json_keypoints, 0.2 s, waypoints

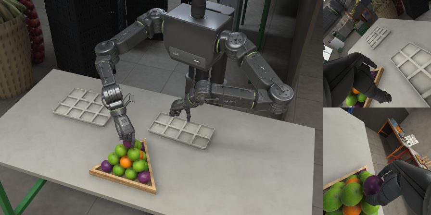R 607 27 178, -1 0 -100, 43 90 0, 30, tips 13 10 104, 12 67 105, 5 38 52, -8 36 47, -18 35 43. L 380 122 189, 0 0 -100, -16 99 0, 47, tips 12 2 105, 12 -80 106, 5 -36 62, -8 -34 55, -18 -33 50. Base. Camera 1379 690 1191, -64 -42 -64, -56 83 1
{"right": {"points": [607.9, 26.2, 297.9, 596.2, 3.9, 177.9, 617.8, 49.2, 177.9], "thumb": [13.5, 9.6, 104.4], "index": [11.8, 67.0, 105.2], "middle": [5.3, 37.7, 52.3], "ring": [-8.3, 35.6, 47.2], "little": [-18.2, 34.8, 42.9]}, "left": {"points": [379.7, 122.1, 309.3, 374.2, 155.4, 189.3, 385.1, 88.7, 189.3], "thumb": [12.5, 1.9, 104.7], "index": [12.3, -80.2, 105.8], "middle": [5.5, -36.1, 62.2], "ring": [-7.9, -34.0, 55.2], "little": [-17.8, -33.1, 50.1]}, "base": [0.0, 0.0, 0.000]}

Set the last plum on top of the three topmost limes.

{"right": {"points": [607.3, 25.5, 296.1, 599.2, 9.5, 176.1, 614.5, 41.8, 176.1], "thumb": [14.3, 22.2, 103.3], "index": [13.9, 55.3, 104.4], "middle": [5.2, 37.8, 53.2], "ring": [-8.4, 35.0, 47.1], "little": [-17.9, 34.9, 42.8]}, "left": {"points": [379.9, 122.0, 309.5, 374.6, 155.4, 189.6, 385.8, 89.3, 189.4], "thumb": [12.5, 1.3, 104.7], "index": [12.4, -80.3, 105.8], "middle": [5.5, -36.1, 62.3], "ring": [-8.0, -33.3, 54.5], "little": [-17.3, -32.9, 49.6]}, "base": [0.4, 0.7, 0.000]}
